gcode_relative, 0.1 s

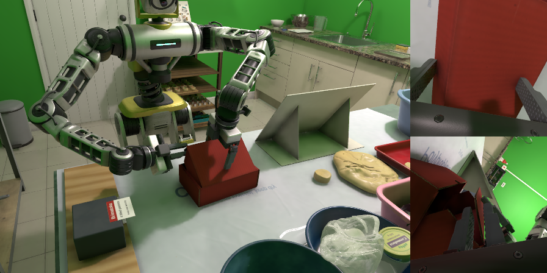R 405 -70 125, -13 98 -16, -74 0 67, 15. L 460 21 120, -26 0 -97, 97 -1 -26, 110. Base. Camera 1112 -415 606, -75 45 -48, 49 87 3

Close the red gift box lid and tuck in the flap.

T1 G91 G1 X2.4 Y-20.4 Z3.1
T2 G91 G1 X0.9 Y-0.2 Z0.5 A0.3 B-0.1 C0.0 S101.0
